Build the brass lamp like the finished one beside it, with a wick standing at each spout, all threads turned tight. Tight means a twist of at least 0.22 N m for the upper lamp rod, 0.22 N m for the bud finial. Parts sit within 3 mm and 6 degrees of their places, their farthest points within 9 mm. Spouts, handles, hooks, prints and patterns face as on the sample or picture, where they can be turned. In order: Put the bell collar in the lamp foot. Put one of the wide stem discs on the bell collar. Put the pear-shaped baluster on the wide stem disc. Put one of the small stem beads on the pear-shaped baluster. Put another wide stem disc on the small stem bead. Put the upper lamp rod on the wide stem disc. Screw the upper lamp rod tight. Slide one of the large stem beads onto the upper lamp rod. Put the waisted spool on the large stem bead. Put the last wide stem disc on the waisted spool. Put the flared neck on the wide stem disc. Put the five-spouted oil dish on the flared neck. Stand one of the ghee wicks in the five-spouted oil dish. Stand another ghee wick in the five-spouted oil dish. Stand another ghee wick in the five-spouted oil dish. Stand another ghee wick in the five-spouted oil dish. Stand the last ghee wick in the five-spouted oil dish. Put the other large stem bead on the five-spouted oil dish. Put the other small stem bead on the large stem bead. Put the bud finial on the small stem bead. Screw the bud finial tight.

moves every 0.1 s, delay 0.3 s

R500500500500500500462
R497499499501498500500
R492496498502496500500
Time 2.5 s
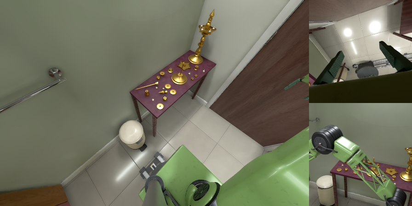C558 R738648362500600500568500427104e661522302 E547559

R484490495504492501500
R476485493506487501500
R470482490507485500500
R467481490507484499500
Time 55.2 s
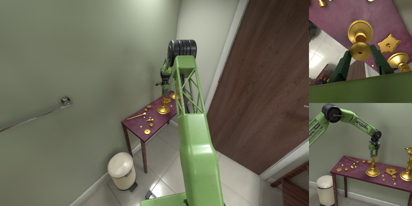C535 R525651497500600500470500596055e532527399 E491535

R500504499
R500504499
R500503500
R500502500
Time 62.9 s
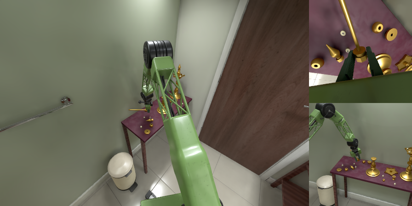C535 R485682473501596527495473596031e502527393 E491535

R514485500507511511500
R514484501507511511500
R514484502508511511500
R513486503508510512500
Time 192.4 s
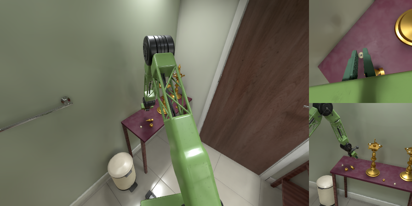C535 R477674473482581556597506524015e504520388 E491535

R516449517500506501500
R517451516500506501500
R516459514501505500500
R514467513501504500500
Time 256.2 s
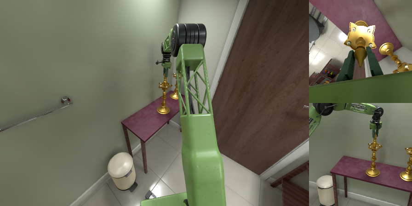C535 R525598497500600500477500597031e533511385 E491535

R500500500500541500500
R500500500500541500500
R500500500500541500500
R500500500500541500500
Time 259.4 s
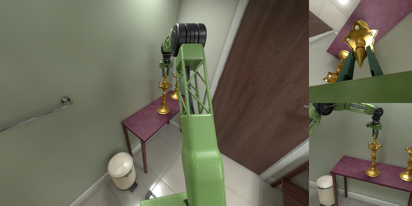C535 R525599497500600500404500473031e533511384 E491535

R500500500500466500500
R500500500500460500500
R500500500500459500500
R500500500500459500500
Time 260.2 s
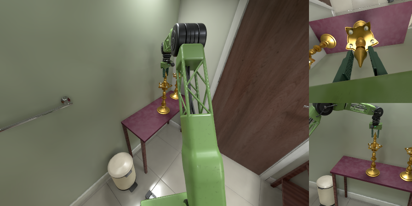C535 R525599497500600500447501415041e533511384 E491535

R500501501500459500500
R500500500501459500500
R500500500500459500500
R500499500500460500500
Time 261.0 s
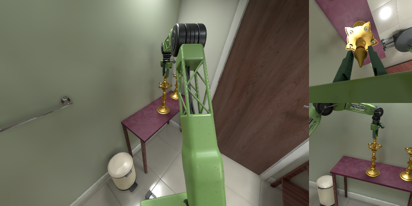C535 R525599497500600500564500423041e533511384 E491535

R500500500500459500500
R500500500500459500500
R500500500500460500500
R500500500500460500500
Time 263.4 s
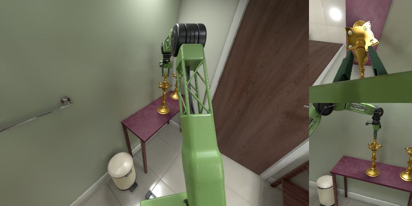C535 R525599497500600500404500527041e533511385 E491535

R500500500500500500489
hold
hold
hold
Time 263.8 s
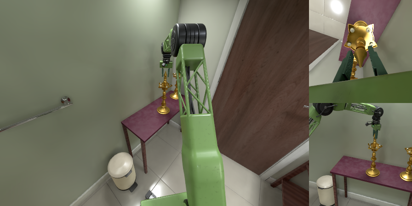C535 R525599497500600500401500511041e533511385 E491535

R500500500500502500500
R500500500500515500500
R500500500500530500500
R500500500500539500500
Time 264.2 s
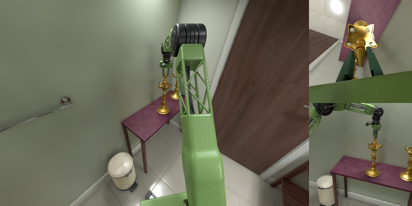C535 R525599497500600500401500511032e533511385 E491535

R500500500500541500500
R500500500500541500500
R500500500500541500500
R500500500500541500500
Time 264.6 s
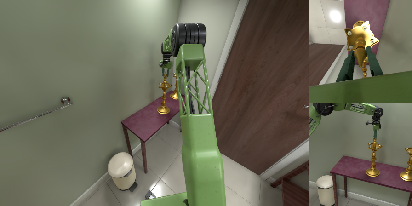C535 R525599497500600500412500548032e533511385 E491535

R500500500500541500500
R500500500500540500500
R500500500500540500500
R500500500500541500500
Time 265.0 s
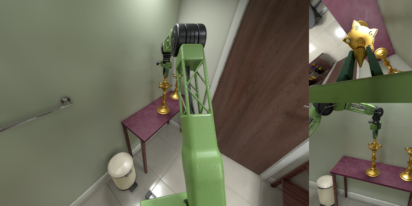C535 R525599497500600500457500590032e533511385 E491535

R500500500500541500500
R500500500500541500500
R500500500500541500500
R500500500500541500500
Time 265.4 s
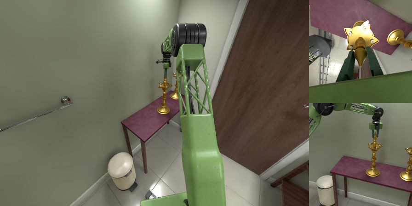C535 R525599497500600500517500598032e533511385 E491535

R500500500500541500500
R500500500500541500500
R500500500500541500500
R500500500500541500500
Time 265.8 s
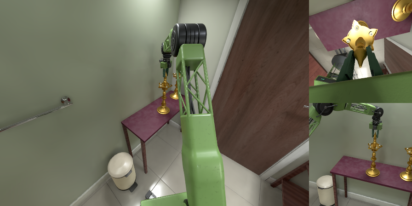C535 R525599497500600500572500570032e533511385 E491535

R500500500500541500500
R500500500500540500500
R500500500500540500500
R500500500500541500500
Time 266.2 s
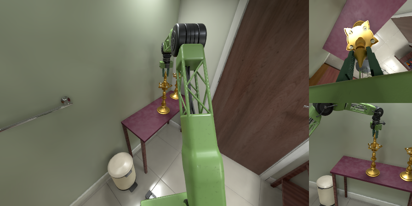C535 R525599497500600500599500514032e533511385 E491535

R500500500500541500500
R500500500500541500500
R500500500500541500500
R500500500500541500500
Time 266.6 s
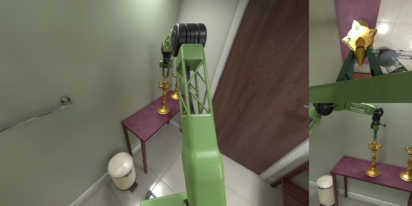C535 R525599497500600500589500454032e533511385 E491535

R500500500500541500500
R500500500500541500500
R500500500500541500500
R500500500500541500500
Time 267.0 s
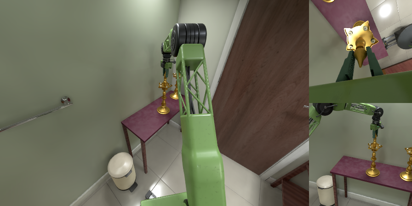C535 R525599497500600500545500411032e533511385 E491535

R500500500500540500500
R500500500500540500500
R500500500500541500500
R500500500500541500500
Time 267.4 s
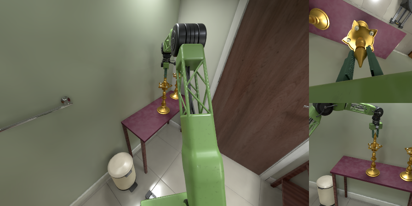C535 R525599497500600500484500401032e533511385 E491535

R500500500500541500500
R500500500500541500500
R500500500500538500500
R500500500500523500500
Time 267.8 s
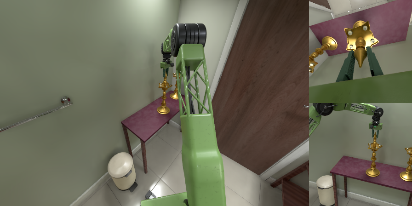C535 R525599497500600500430500429032e533511385 E491535

R500500500500508500500
hold
hold
R500500500500499500509
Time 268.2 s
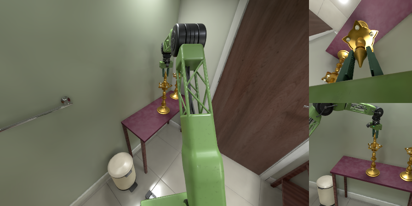C535 R525599497500600500404500473032e533511385 E491535

R500500500500496500500
R500500500500482500500
R500500500500468500500
R500500500500461500500
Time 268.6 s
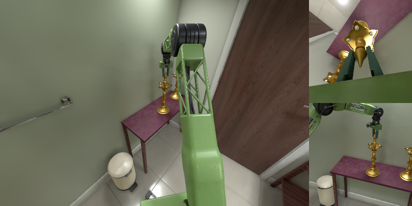C535 R525599497500600500404500474032e533511385 E491535

R500500500500460500500
R500499500500460500500
R500499500500459500500
R500500500500459500500
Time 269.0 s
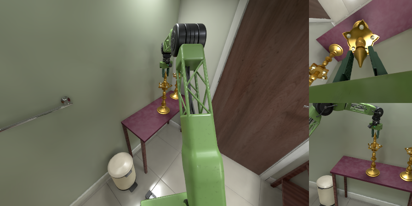C535 R525599497500600500422500437041e533511385 E491535

R500501500500459500500
R500500500500459500500
R500500500500459500500
R500500500500459500500
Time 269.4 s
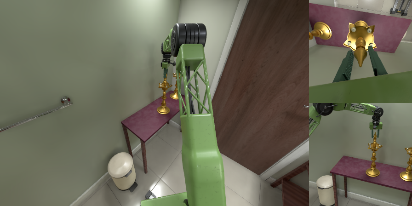C535 R525599497500600500474500404041e533511385 E491535

R500500500500460500500
R500500500500460500500
R500500500500459500500
R500500500500459500500
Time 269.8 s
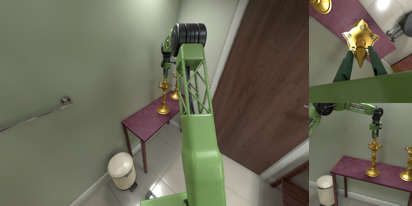C535 R525599497500600500535500407041e533511385 E491535

R500500500500459500500
R500500500500459500500
R500500500500459500500
R500500500500460500500
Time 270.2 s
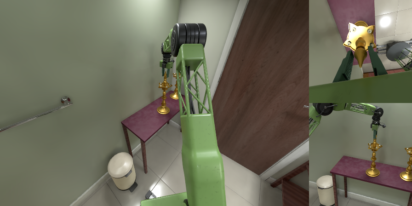C535 R525599497500600500583500445041e533511385 E491535

R500500500500460500500
R500500500500459499500
R500500500500459499500
R500500500500459500500
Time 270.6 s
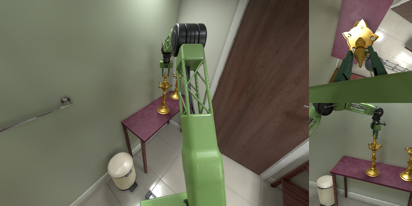C535 R525599497499600500600501504041e534511385 E491535

R500500500500459500500
R500500500500459500500
R500500500500460500500
R500500500500460500500
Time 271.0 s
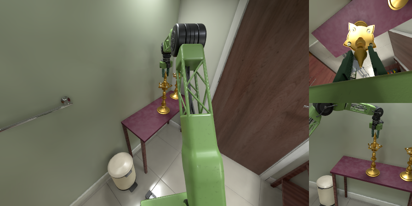C535 R525599497500600500579500562041e533511385 E491535

R500500500500459500500
R500500500500459500500
R500500500500459500500
R500500500500459500500
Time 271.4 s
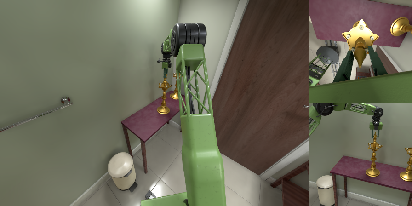C535 R525599497500600500528500596041e533511385 E491535

R500500500500459500500
R500500500500460500500
R500500500500460500500
R500500500500459500500
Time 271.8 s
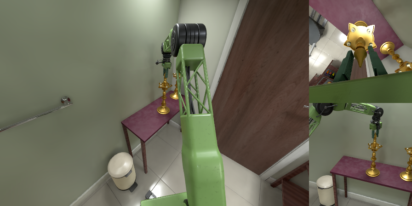C535 R525599497500600500466500594041e533511385 E491535

R500500500500459500500
R500500500500459500500
R500500500500464500500
R500500500500480500500
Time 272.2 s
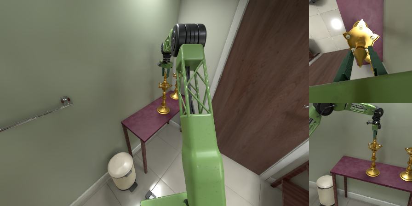C535 R525599497500600500418500557041e533512385 E491535

hold
hold
R500500500500500500489
hold
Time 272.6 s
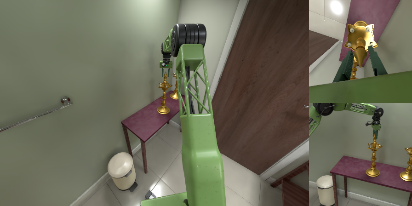C535 R525599497500600500401500511041e533512385 E491535

hold
hold
R500500500500501500500
R500500500500513500500
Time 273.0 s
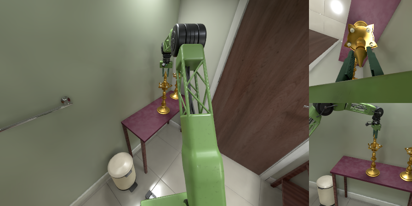C535 R525599497500600500401500511032e533511385 E491535

R500500500500529500500
R500500500500538500500
R500500500500541500500
R500500500500541500500
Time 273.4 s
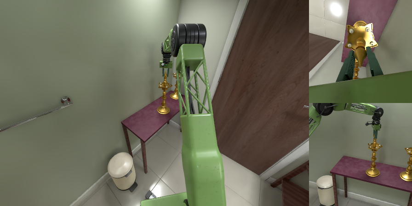C535 R525599497500600500403500525031e533511385 E491535

R500500500500541500500
R500500500500541500500
R500500500500541500500
R500500500500541500500
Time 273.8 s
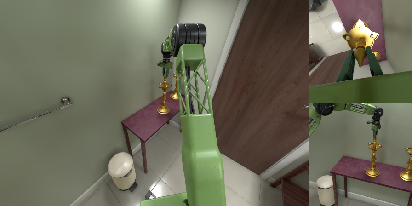C535 R525599497500600500435500576031e533511385 E491535

R500500500500541500500
R500500500500541500500
R500500500500541500500
R500500500500541500500
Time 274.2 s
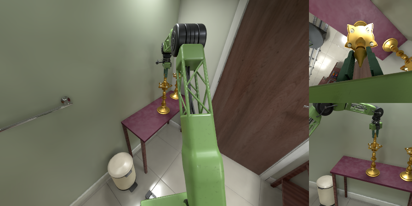C535 R525599497500600500493500600031e533511385 E491535

R500500500500540500500
R500500500500540500500
R500500500500541500500
R500500500500541500500
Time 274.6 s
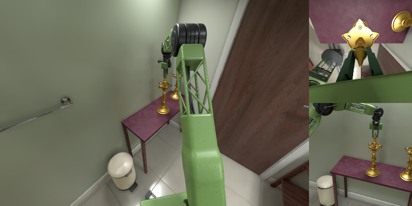C535 R525599497500600500552500585031e533511385 E491535

R500500500500541500500
R500500500500541500500
R500500500500541500500
R500500500500541500500
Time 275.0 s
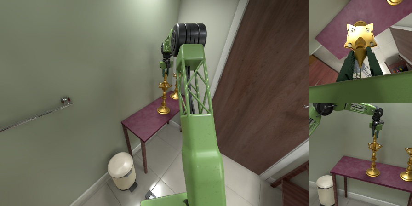C535 R525599497500600500592500539031e533511385 E491535

R500500500500541500500
R500500500500541500500
R500500500500541500500
R500500500500541500500
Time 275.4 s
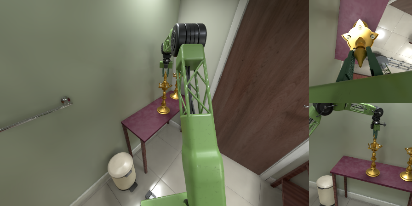C535 R525599497500600500597500477031e533511385 E491535

R500500500500540500500
R500500500500540500500
R500500500500541500500
R500500500500541500500
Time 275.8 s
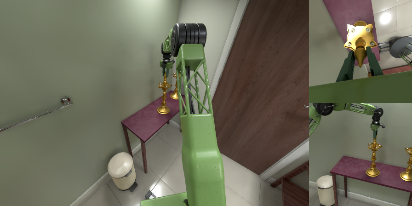C535 R525599497500600500566500424031e533511385 E491535

R500500500500541500500
R500500500500541500500
R500500500500541500500
R500500500500541500500
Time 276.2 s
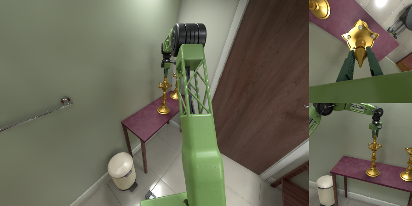C535 R525599497500600500509500400031e533511385 E491535

R500500500500541500500
R500500500500541500500
R500500500500541500500
R500500500500540500500
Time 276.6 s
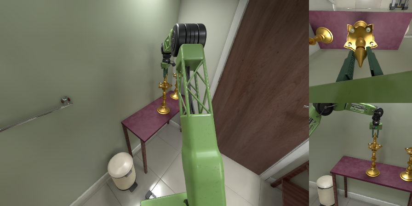C535 R525599497500600500449500414031e533511385 E491535

R500500500500539500500
R500500500500525500500
R500500500500509500500
hold
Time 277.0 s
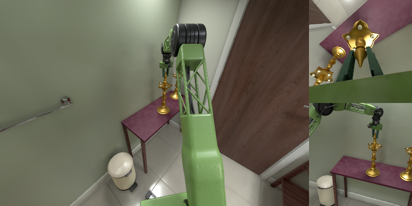C535 R525599497500600500409500459031e533511385 E491535

hold
R500500500500499500509
R500500500500496500500
R500500500500481500500
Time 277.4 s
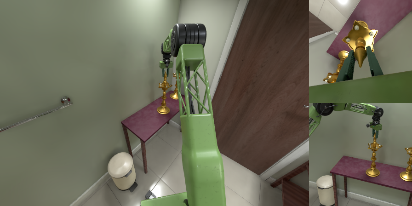C535 R525599497500600500403500474031e533511385 E491535

R500500500500466500500
R500500500500460500500
R500500500500460500500
R500500500500460500500
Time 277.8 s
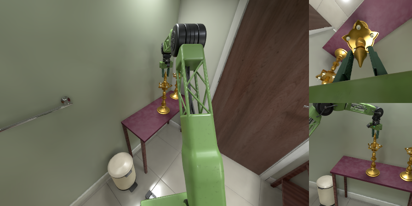C535 R525599497500600500411500455040e533511385 E491535

R500500500500459500500
R500500500500459500500
R500500500500459500500
R500500500500460500500
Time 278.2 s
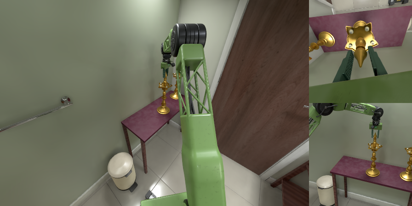C535 R525599497500600500453500412040e533511385 E491535

R500500500500460500500
R500500500500470500500
R500500500500487500500
hold
